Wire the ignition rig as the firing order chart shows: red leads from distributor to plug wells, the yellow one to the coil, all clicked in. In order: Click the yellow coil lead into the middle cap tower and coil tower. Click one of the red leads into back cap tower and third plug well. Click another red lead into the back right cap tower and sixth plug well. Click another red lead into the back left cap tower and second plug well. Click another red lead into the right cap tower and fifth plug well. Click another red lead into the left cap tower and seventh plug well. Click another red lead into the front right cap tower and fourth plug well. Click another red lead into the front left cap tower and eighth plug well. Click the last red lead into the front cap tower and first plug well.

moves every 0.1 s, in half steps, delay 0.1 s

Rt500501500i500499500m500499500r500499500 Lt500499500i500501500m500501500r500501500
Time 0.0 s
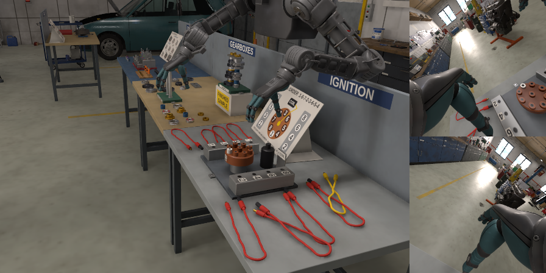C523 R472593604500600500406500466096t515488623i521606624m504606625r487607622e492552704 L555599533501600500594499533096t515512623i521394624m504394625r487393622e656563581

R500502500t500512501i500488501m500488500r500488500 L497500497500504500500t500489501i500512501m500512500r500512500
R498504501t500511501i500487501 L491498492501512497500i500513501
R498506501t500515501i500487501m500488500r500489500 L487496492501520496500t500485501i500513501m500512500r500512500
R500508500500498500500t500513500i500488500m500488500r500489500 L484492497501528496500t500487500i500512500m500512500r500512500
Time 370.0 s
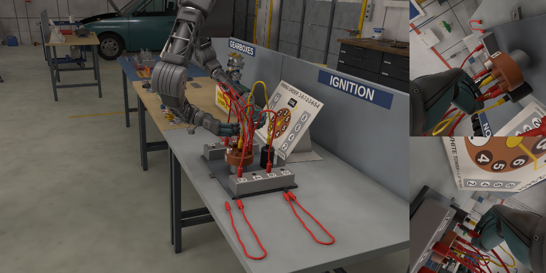C523 R557637610457512411590500457010t517536623i521561625m504560625r487556622e504581720 L535629578597510521480495598010t516464624i521438626m504439625r488444622e474566524

hold
hold
R501510502502500506500 L496512501502500499500
R499520503503500510500 L494522502
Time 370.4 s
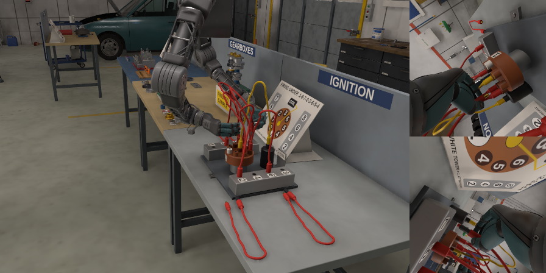C523 R557637610457512411590500457010t517536623i521561626m504560625r487556622e504581720 L535629578597510521480495598010t516464624i521438626m504439625r488444622e474566524

R499524504506500511500 L493528504503500501500
R499522503505500509500 L495526504503500501500
R501518502504500507500 L494522502
R500512500 L498514501
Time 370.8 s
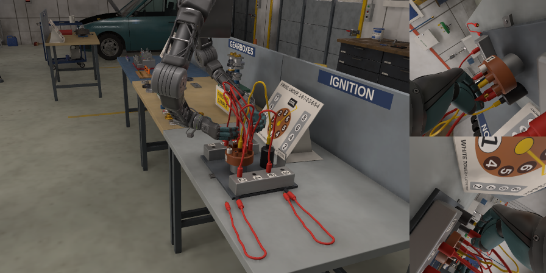C523 R557641610456512411590507457011t517535624i522561626m504561625r487556622e506581719 L534635578597510521480494598010t516464624i521438626m504439625r488444622e474568527

hold
hold
hold
hold
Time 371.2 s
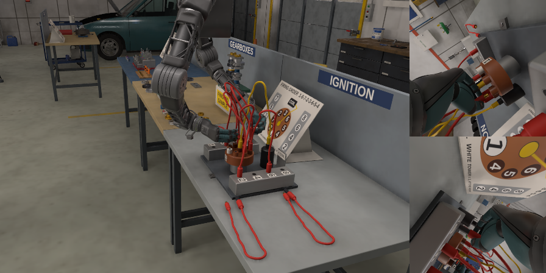C523 R557642610456512411590509457013t517534624i522562626m504561625r487556622e506581718 L534636578597510521480494598010t516464624i521438626m504439625r488444622e474568527

hold
hold
hold
hold
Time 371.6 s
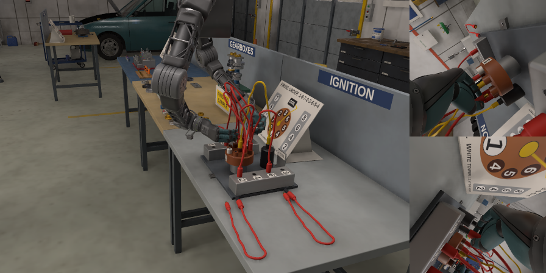C523 R557642610456512411590509457013t517534624i522562626m504562625r487556622e506581718 L534636578597510521480494598010t516464624i521438626m504439625r488444622e474568527

hold
hold
hold
R502504499 L500506500
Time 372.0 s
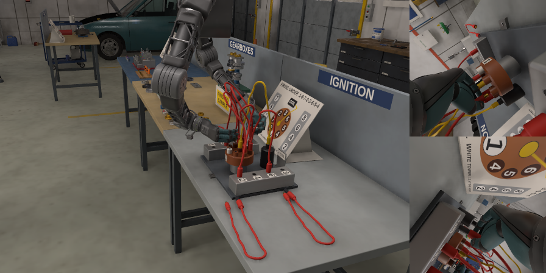C523 R557642610456512411590509457013t517533624i522562626m504562625r487556622e506581718 L534636578597510521480494598010t516464624i521438625m504439625r488444622e474568527

R504506501 L500512500
R504508501 L500512500
R503510501 L500510500
R500510500 L500510500
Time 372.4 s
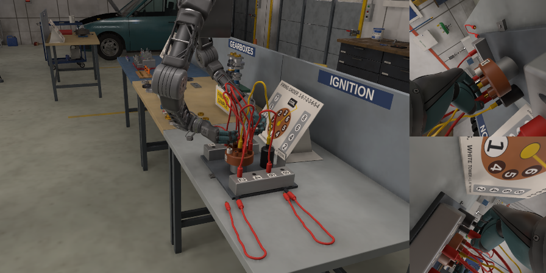C523 R558644610456512411590509457013t517533624i522562626m504562625r487556622e506581717 L534638578597510521480494598010t516464624i521438625m504439625r488444622e474569528

R497508499 L500510500
R498506501
hold
Rt500517494i499487495m500495498
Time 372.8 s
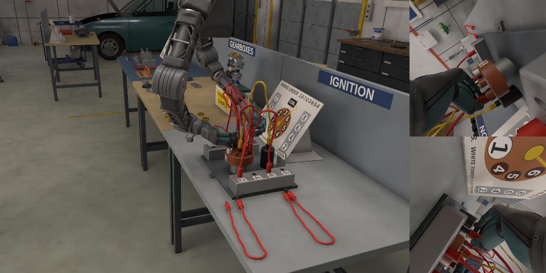C523 R558645610456512411590509457013t517534624i522562626m504562625r487556622e506582716 L534639578597510521480494598010t515464624i521438625m504439625r488444622e474569529

R500500500t500516495i499488496
hold
R500502500501500497500t501523491i499484494m500493497 L500502500493500504500t504470486i499520493m501510496r500501500
R497502499502500493500t501525490i499483494m500492497 L500504500480500511500t504467483i499522491m501511495
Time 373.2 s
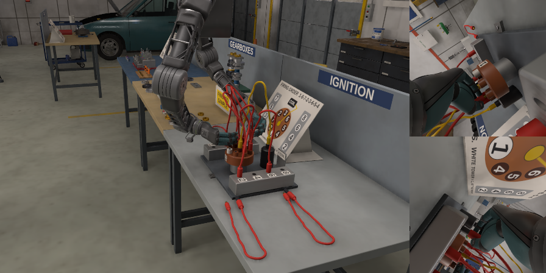C523 R558645610456512411590509457014t517533624i521562626m504561625r487556622e506582716 L534639578597510521480494598010t515464624i521438625m504439625r488444622e474569529

R497510499502500493500t501526490 L500506500477500514500
R498520501501500496500i499482494 L497512499t505466483r500502500
R499526503 L496516499i502522491
R497530505t503529487i499480492m501491496r500498499 L496520499t506466483m501512495
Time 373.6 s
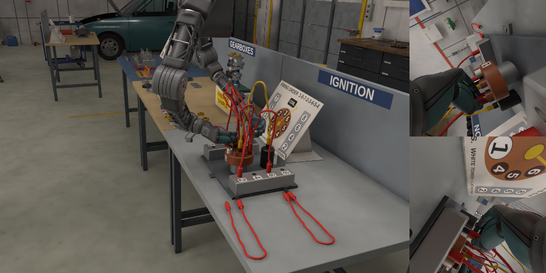C523 R558647610456514411590505456013t516534624i521562626m504562625r487556622e505582714 L534640578596518519480504598009t513463624i518439625m504439625r487443622e474570530

R497526505t503532485i498478491m501489496 L494520502r501507497
R496526506t505536483i498476490m501488495 L497516503
R496526506 L495518504
R496524506t508536483 L497518503501500504500
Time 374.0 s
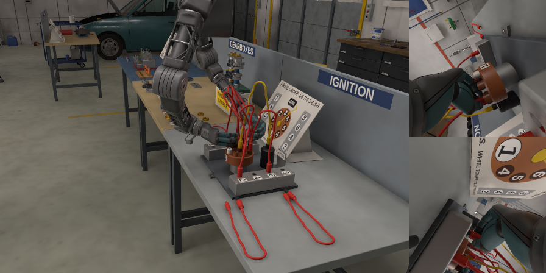C523 R558650610456514411590504456013t511533624i516561626m504561625r487556622e506583711 L534641578597517519480505598008t513463624i524441625m504439626r487443622e474570531

R496520506r501497499
L497518503
hold
L497518503503500503500
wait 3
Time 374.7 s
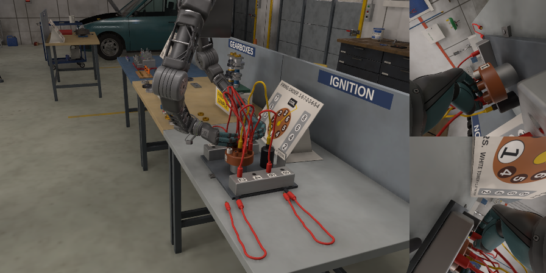C523 R558651610456513411590504456013t510533624i515560625m504561625r487556622e506583711 L534641578597518518480506598008t512463624i523441625m504439626r487443622e474571531

R493520504
R493522504
R493524504
R493524504
R494518502
hold
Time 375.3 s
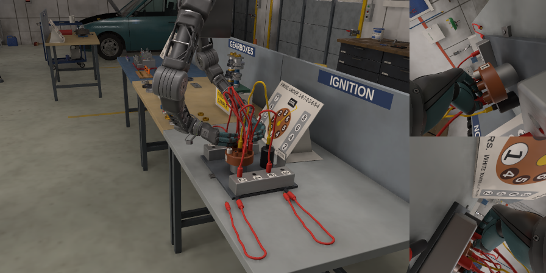C523 R558653610456514411590505456013t511533624i515560626m504561625r488556622e506583710 L534641578597518518480506598008t512463624i523441625m504439626r487443622e474571531

hold
R494506502 L496512501
R496502501 L498504501
R496496501 L500498500
R497494499 L500494500
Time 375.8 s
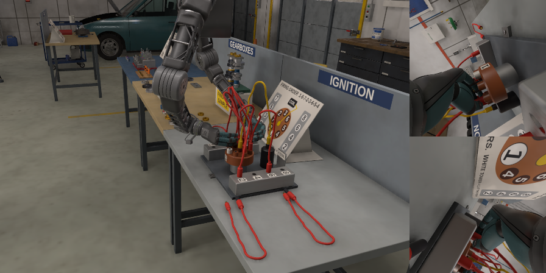C523 R558652610456515411590505457013t511533624i516561626m504561625r488555622e506583711 L534641578596519519480505598008t513464624i524441625m505439626r487443622e474570530

R497494499 L502494499
Rt506534485i504478492
Rt506537482i504476490m500488495
hold
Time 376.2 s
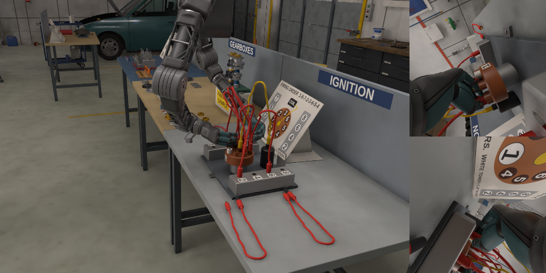C523 R557652610456515411590506457013t514534624i518561626m505561625r488555622e506583711 L534641578596519519480504598008t515464624i525441625m505440626r488444622e474570529

hold
R501498497t505533485i504477491m500489496r500499500 L500498500t504468484i494518492m500511495r500504498
Rt503518494i504486495m500496498r500504500 Lt502484494i495508496m499503498r500497499
Rt501500499i502500498m500503499r500508500 Lt500504499i497496499m499495499r500492499
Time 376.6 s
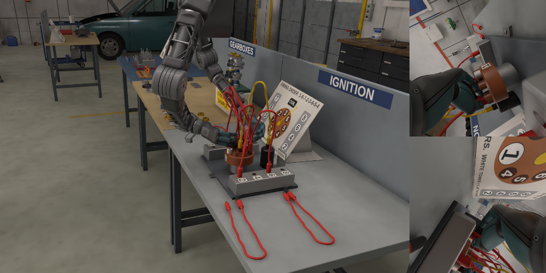C523 R557651610456515411590506457013t515534624i520561626m504561626r488555622e506583711 L534641578596519519480504598008t515464624i522441625m505440626r487444622e474570529

R500502500t499493500i500505499m500506499r500511499 Lt500511501i500492500m499492500r501492499
Rt499492500i501506499m500506500r500509500 Lt499512501i500491501m500492500r500489500
Rt499493500i501505500 Lt499511501i500493501m500495501
Rt500497500i500502500m500501500r500502500 Lt500504500i500498500m500499500r500496501
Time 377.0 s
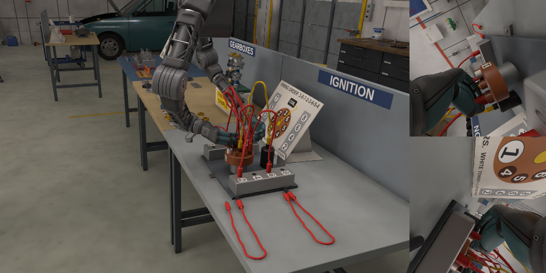C523 R557651610456515411590505456024t515527624i521566625m504567625r488566622e506583711 L534640578596518519480504598027t515474625i521432626m504431625r488434621e474570529

Rt501500500 Lt500500499
R501502502t500501500i500499500 L497500499t500498500
R501500504 L496500499t500499500
R506498511 L489498497
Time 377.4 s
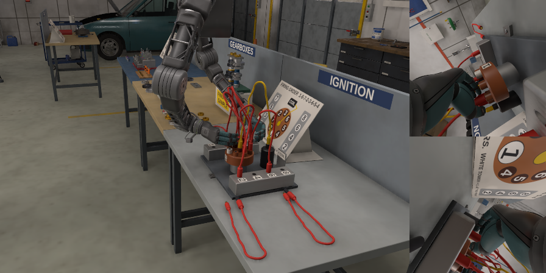C523 R557651610456515411590505457026t515526624i521567625m504567625r488567622e506583711 L534640578596519519480504598028t515475624i521432625m504431625r488431622e474570529

R508494518 L480494498
R510490530 L472492499
R510484545 L465490501498498501500
R504476558 L456490506494490500500
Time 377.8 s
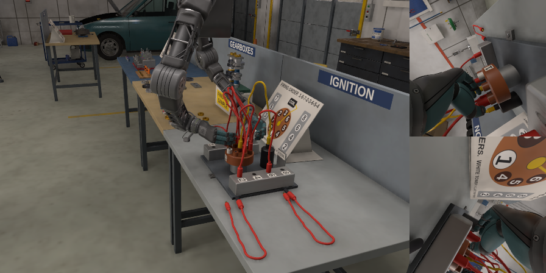C523 R559649616456515411590505457026t515526624i521567625m504567625r488567622e506582716 L528639578596519519480504598028t515475624i521432625m504431625r488431622e472568528

R490470564e484480568 L451488510490478501500
R472468564499502498500 L445486512484470501500
R460468557502504493500 L442484509482466502500
R451468550503506489500 L439484507482464502500
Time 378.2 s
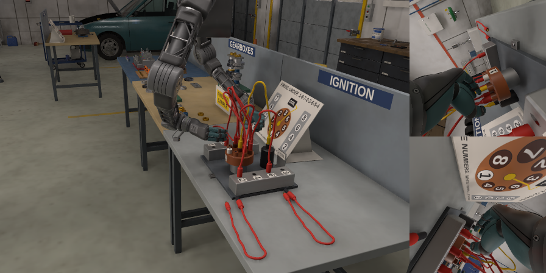C523 R555643628456517412590504456026t515526624i521567625m504567625r488567622e501577730 L517636580591523534462514592028t515475624i521432625m504431625r488431622e470564524

R445468543503508484500 L436484504484462501500
R438470537503508482500 L436484504483462499500
R433470532505508482500 L435484502482464497500
R426472526505510484500 L435482502482464497500
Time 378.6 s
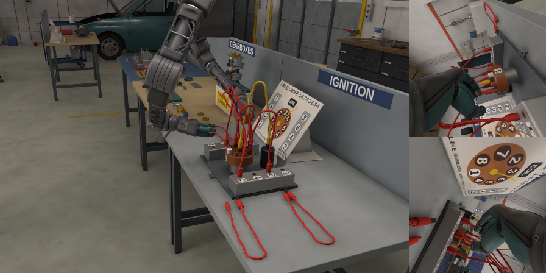C523 R545638636454523414588496452026t515526624i521567625m504567625r488567622e491572742 L506633582581528552442523579028t515475624i521432625m504431625r488431622e470559518

R425472522506510481500 L435482502482464497500
R422474519506510481500 L435484500482462495500
R418474518506510481500 L433484501482462495500
R415476515508512480500 L432482499482464495500
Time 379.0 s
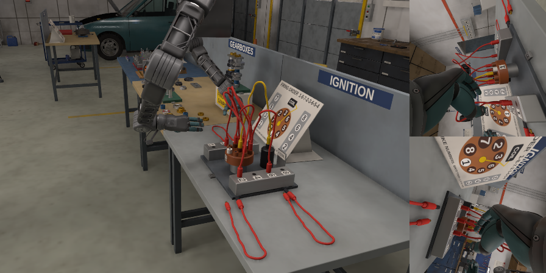C523 R529633640452534419583487446026t515526624i521567625m504567625r488567622e483564751 L492630582566534567425533558028t515475624i521432625m504431625r488431622e471555514

R411474512508512479500e468458538 L432480499483464493500
R409474511508512479500 L432482499483464493500
R406476510508512479500 L432482499483464493500
R405476506510514478500 L430482500483464493500
